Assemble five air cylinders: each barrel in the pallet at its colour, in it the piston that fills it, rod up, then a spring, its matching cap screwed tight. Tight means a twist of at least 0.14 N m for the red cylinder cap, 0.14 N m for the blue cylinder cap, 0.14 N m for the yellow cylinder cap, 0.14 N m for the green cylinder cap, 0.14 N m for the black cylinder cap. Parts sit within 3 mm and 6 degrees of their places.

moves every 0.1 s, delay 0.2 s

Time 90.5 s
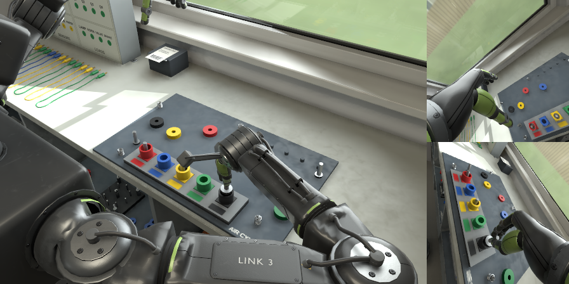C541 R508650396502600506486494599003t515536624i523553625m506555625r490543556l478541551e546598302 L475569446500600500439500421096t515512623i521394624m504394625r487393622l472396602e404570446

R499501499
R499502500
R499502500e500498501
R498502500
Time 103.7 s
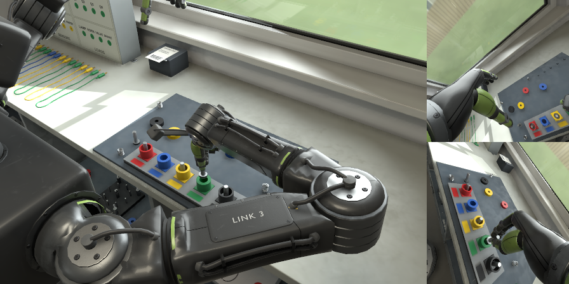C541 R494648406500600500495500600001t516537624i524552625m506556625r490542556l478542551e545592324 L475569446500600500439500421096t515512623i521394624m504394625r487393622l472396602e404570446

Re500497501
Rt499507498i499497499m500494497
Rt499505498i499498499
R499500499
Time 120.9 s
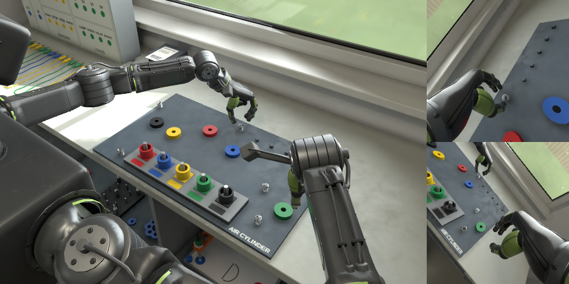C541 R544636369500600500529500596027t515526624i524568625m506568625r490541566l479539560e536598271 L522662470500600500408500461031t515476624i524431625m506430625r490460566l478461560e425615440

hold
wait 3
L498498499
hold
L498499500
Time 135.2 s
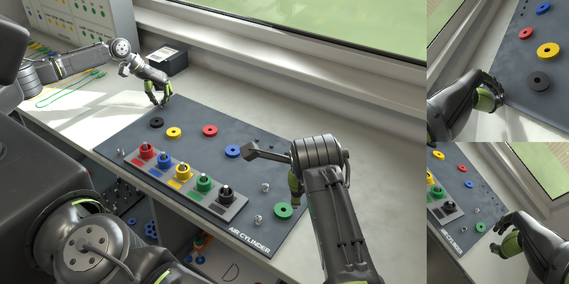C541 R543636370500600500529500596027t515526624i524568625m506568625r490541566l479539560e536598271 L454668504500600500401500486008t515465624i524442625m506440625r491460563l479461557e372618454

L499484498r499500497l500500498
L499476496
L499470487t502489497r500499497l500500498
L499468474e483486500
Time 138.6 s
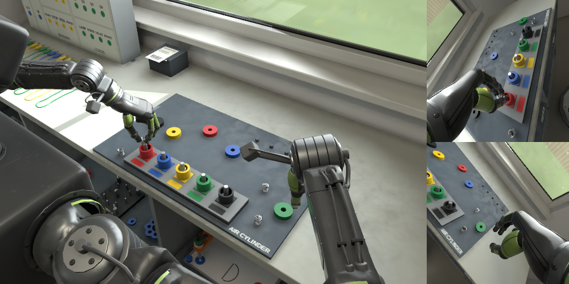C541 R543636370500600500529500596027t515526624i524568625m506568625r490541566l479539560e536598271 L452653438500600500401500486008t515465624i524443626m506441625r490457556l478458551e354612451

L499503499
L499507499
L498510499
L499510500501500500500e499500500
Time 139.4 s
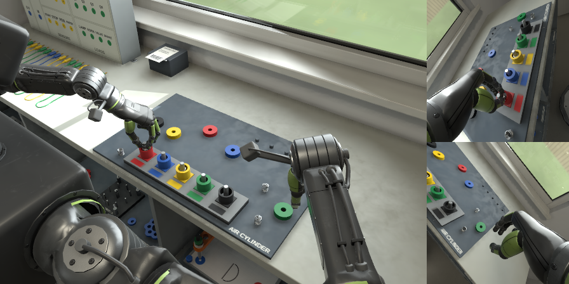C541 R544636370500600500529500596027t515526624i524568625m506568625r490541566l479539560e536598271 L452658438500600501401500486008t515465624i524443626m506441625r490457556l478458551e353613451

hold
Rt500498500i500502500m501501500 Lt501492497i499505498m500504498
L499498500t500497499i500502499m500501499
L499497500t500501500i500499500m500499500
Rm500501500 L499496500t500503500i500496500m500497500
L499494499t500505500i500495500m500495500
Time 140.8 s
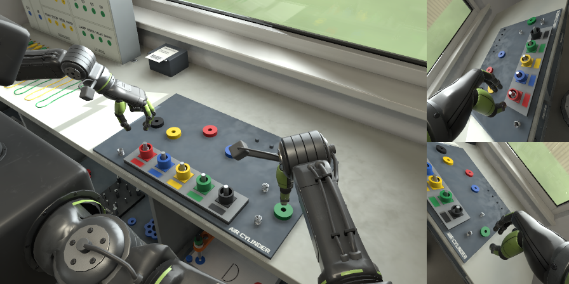C541 R535638375500600500519500598031t515524624i524570625m507570625r490541566l479539560e539597277 L445641443500600501403500475031t515476624i524430625m506430625r490460562l478460557e345605448

R485536508500484500500e504501511 L463491528500488500500r500500502l501500501
R491536504501486500500 L462495528500488500500r500500502
R496531501501490500500 L462497528500488500500
R497524499500494500500 L468498523500491501500l500501501
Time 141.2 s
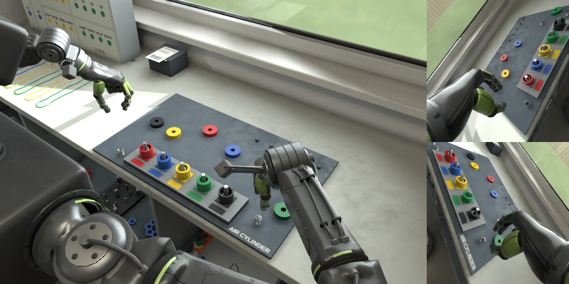C541 R527652380500600499495501600031t515524624i524570625m507570625r490541566l479539560e541598282 L429636456500600500410500457031t515476624i524430625m506430625r490460565l479460559e330602439

R499515500500497500500 L476498517500494501500
R500508499500498500500 L486499510
R500503499 L493499505
hold
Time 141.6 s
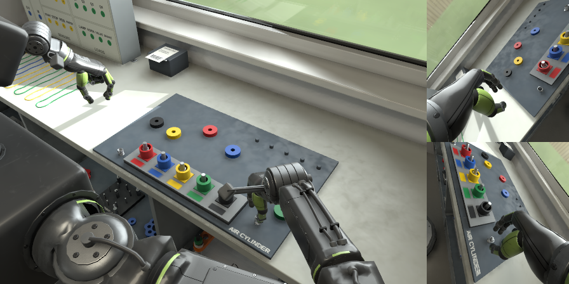C541 R526662380500600500487501599031t515524624i524570625m507570625r490541566l479539560e542599284 L416636465500600500416500446031t515476624i524430625m506430625r490460566l479461560e323600433

hold
hold
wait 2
R501499499 L500500499
hold
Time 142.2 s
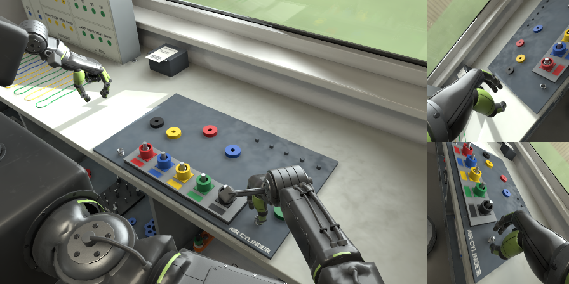C541 R526662380500600500486500599031t515524624i524570625m507570625r490541566l479539560e542599284 L416636466500600500416500446031t515476624i524430625m506430625r490460566l479461560e323600432

hold
L500499499
hold
R500500499
R500504500
R501508500
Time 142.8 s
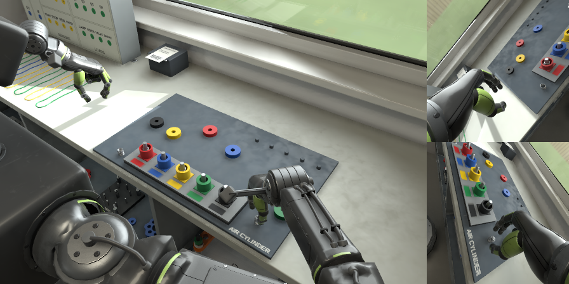C541 R527662380500600500486500599031t515524624i524570625m507570625r490541566l479539560e542599284 L416636466500600500416500446031t515476624i524430625m506430625r490460566l479461560e323600432

R500511500
R500512500
R499509500
R499504500
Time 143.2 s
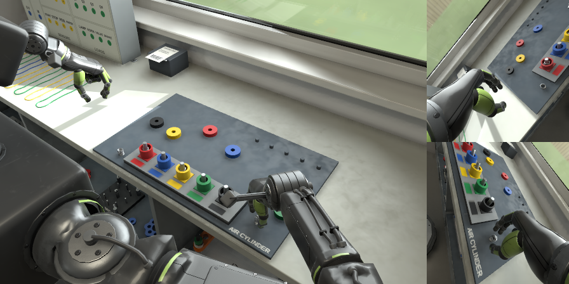C541 R527667381500600499486501599031t515524624i524570625m507570625r490541566l479539560e542600285 L416636466500600500416500446031t515476624i524430625m506430625r490460566l479461560e323600432

hold
R500499499
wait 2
Rt500504500i500496500m500495500
hold
Rt500504500i500496500m500495500
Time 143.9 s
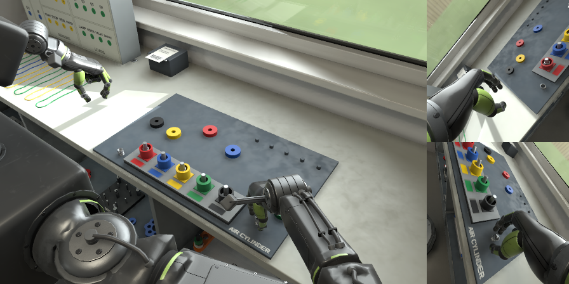C541 R527668381500600500486500599030t515524624i524569625m507570625r490541566l479539560e542601285 L416636466500600500416500446031t515476624i524430625m506430625r490460566l479461560e323600432

Rt500504500i500496500m500495500
Ri500496500m500495500
Rt500503500i500496500m500495500
Rt500503500i500496500m500495500
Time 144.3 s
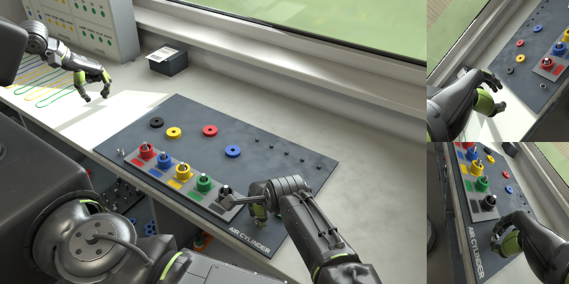C541 R527668381500600500486500599019t515529624i524564625m507563625r490541566l479539560e542601285 L416636466500600500416500446031t515476624i524430625m506430625r490460566l479461560e323600432

Rt500503500i500496500m500495500
Rt500504500i500496500m500495500
Rt500499500i500495500m499500500
Rt500503499i499499500m500499499
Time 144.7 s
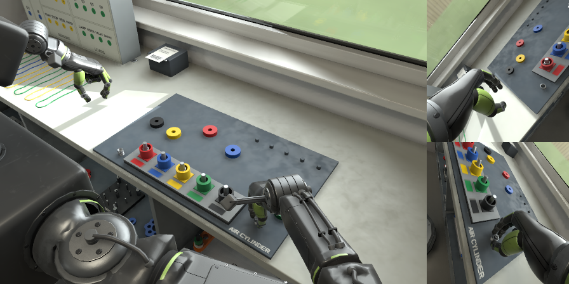C541 R527668381500600500486500599011t515532624i524560625m507557626r490541566l479539560e542601285 L416636466500600500416500446031t515476624i524430625m506430625r490460566l479461560e323600432

Rt501508498i499498499m500497498r500500498l500501498
Rm500496498r500500497l501500497
Rl501501497
Rt500507498i499496498m500495498r500500497l501501497
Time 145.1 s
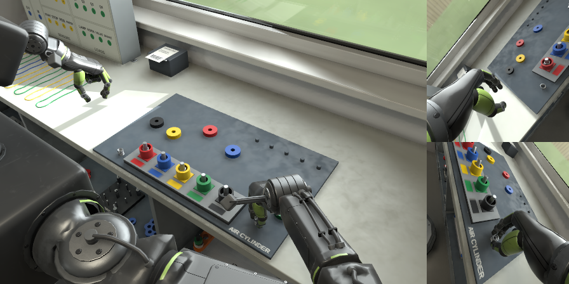C541 R527668381500600500486500599010t515533624i524559626m506557625r490541565l478539559e542601285 L416636466500600500416500446031t515476624i524430625m506430625r490460566l479461560e323600432

Rr500500497
Ri499496499l500500498
Rm499496499r500500497l500500498
R500495499
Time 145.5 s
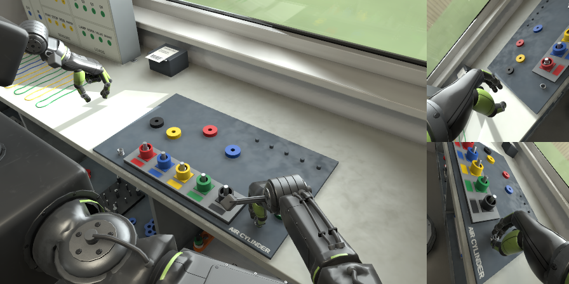C541 R527668381500600500486500599009t515533624i524558625m507556625r490541561l479540555e542601285 L416636466500600500416500446031t515476624i524430625m506430625r490460566l479461560e323600432

R500490499t500508498r500501497l500501498
R499482500
R497475502
R491468506m500496498r499501498l500501498
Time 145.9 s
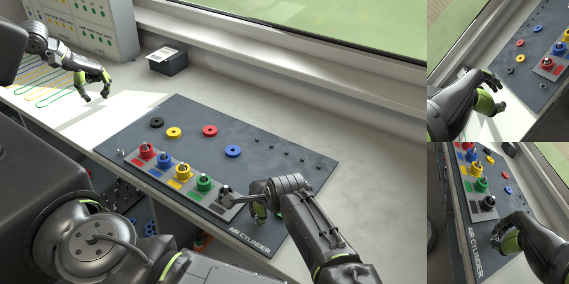C541 R527666381500600500486500599009t515533624i524559625m506556626r490541558l479541553e542600284 L416636466500600500416500446031t515476624i524430625m506430625r490460566l479461560e323600432

R485465512
R475471519
R468480524e508487534
R468490524e507489537
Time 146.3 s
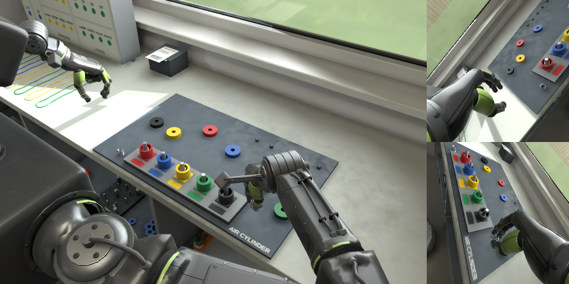C541 R522652385500600500486500599009t515533624i524559625m506556625r490542556l478542551e544597289 L416636466500600500416500446031t515476624i524430625m506430625r490460566l479461560e323600432

R473497521r500501500e505494534
R482503513e503498522
R490506506t500508497i499495498e502501511
R496505501t500509497e501503504
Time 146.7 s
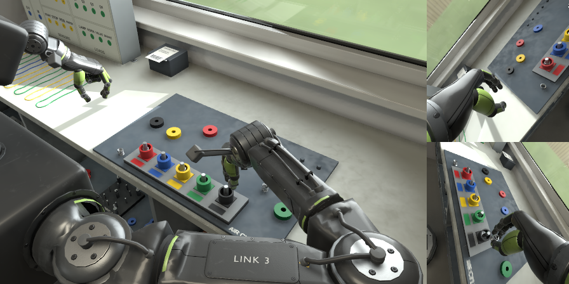C541 R510649395500600499486501599009t515533624i524559625m506556625r490542556l478542551e546593303 L416636466500600500416500446031t515476624i524430625m506430625r490460566l479461560e323600432

R499502499501500500500
Ri499496499
R500501499
Rm500495498
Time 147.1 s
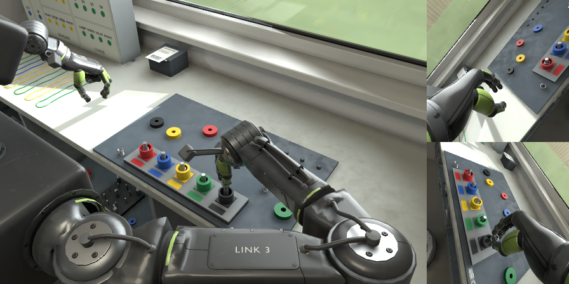C541 R508651396500600500486500599009t515534624i524558625m506556625r490543556l478542551e546594305 L416636466500600500416500446031t515476624i524430625m506430625r490460566l479461560e323600432

hold
hold
R501501499
R501503499500500499500
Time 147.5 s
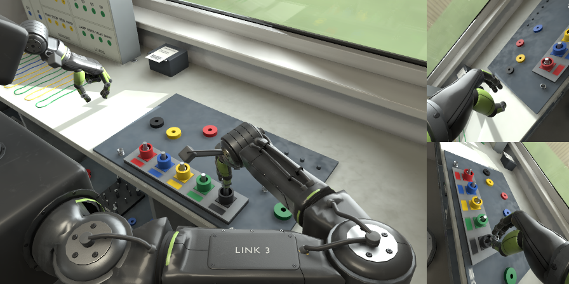C541 R508651396500600500486500599009t515534624i524558625m506556625r490543556l478542551e546594304 L416636466500600500416500446031t515476624i524430625m506430625r490460566l479461560e323600432

R501503499
R500502499
R500502499t501510497i499495498
R500502499
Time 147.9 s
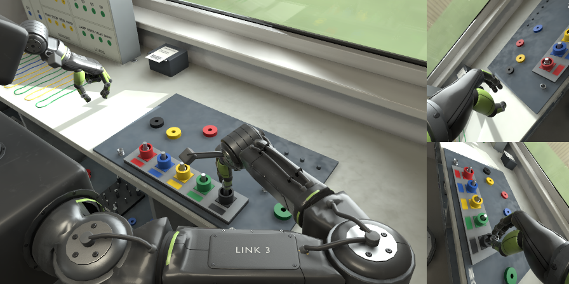C541 R509653396501600500486500599009t515534624i524558625m506556625r490543556l478542551e546595305 L416636466500600500416500446031t515476624i524430625m506430625r490460566l479461560e323600432

R500502499
R500502499
hold
hold
